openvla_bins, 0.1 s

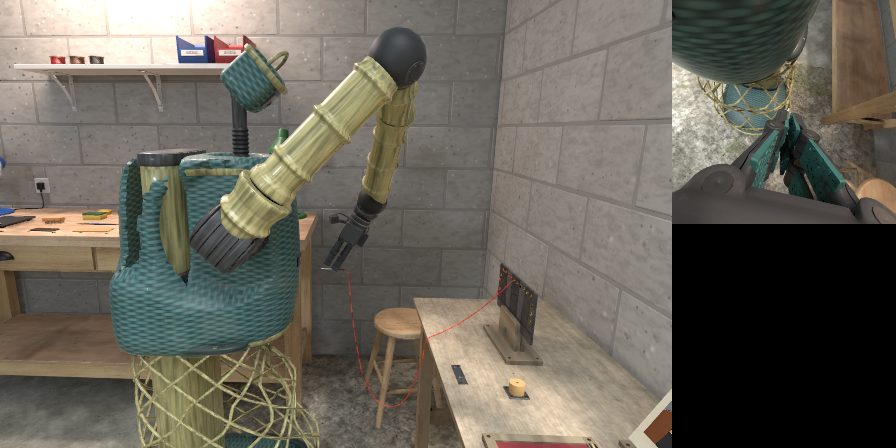R -8 119 1317, -50 82 28, 20 -21 96, 3. Base. Camera 1326, 0 -98 -22

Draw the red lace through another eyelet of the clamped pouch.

128 128 128 128 128 128 0 143 128 128
